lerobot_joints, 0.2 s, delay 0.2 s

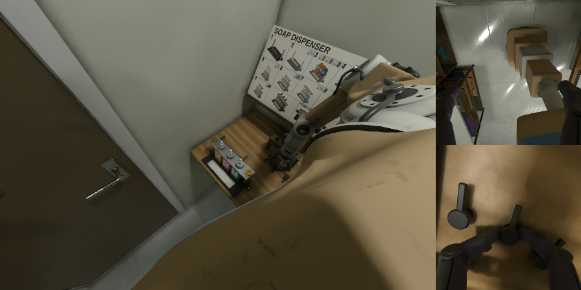R joints 50 73 -121 92 -20 -12 87, 155 -510 867, 0 1 -100, 96 28 0, 19, tips 0 -18 146, 0 18 147. L joints 142 21 -121 96 -84 56 -119, 332 229 1363, -18 0 -98, 0 -100 0, 126, tips 0 75 146, 0 -74 147. Torso joints 727. Base. Head -40 55. Camera 69 -49 1586, 44 -37 -82, -64 -77 0
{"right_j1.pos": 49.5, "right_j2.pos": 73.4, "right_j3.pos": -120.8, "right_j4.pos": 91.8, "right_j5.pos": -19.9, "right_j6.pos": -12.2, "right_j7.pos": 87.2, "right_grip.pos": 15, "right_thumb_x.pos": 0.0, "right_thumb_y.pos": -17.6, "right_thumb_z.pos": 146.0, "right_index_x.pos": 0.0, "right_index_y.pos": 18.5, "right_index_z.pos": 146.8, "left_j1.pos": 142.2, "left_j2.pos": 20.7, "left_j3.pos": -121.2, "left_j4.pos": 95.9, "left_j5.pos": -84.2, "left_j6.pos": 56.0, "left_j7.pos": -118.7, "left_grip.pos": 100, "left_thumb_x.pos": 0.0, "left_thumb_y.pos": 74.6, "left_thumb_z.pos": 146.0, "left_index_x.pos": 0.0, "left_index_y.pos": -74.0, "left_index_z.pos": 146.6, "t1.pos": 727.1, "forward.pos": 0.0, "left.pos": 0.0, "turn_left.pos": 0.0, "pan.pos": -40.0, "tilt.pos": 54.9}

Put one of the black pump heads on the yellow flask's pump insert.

{"right_j1.pos": 49.9, "right_j2.pos": 73.8, "right_j3.pos": -120.7, "right_j4.pos": 92.3, "right_j5.pos": -20.2, "right_j6.pos": -12.3, "right_j7.pos": 87.1, "right_grip.pos": 1, "right_thumb_x.pos": 0.0, "right_thumb_y.pos": -3.3, "right_thumb_z.pos": 139.6, "right_index_x.pos": 0.0, "right_index_y.pos": -3.4, "right_index_z.pos": 137.2, "left_j1.pos": 142.2, "left_j2.pos": 20.7, "left_j3.pos": -121.2, "left_j4.pos": 95.9, "left_j5.pos": -84.2, "left_j6.pos": 56.0, "left_j7.pos": -118.7, "left_grip.pos": 100, "left_thumb_x.pos": 0.0, "left_thumb_y.pos": 74.6, "left_thumb_z.pos": 146.0, "left_index_x.pos": 0.0, "left_index_y.pos": -74.0, "left_index_z.pos": 146.6, "t1.pos": 727.1, "forward.pos": -0.2, "left.pos": 0.1, "turn_left.pos": 0.0, "pan.pos": -39.9, "tilt.pos": 54.9}
